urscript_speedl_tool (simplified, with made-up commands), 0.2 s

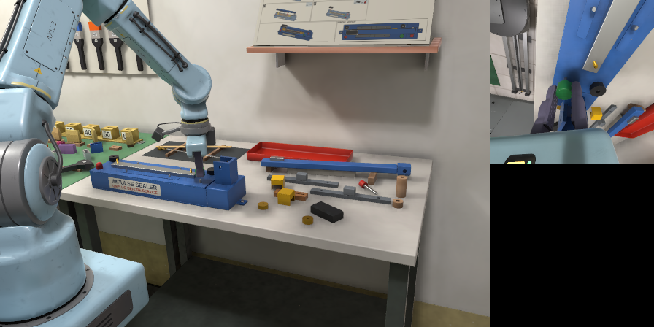R -127 368 964, 1 100 -1, -9 1 100, 21. Base. Camera 454, -2 35 94, 100 5 0

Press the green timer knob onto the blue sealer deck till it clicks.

speedl(in_tool([0.001, 0.000, 0.026, 0.00, 0.00, 0.00]), a=5)
rq_move(213)
set_base([0.000, 0.000, 0.00])
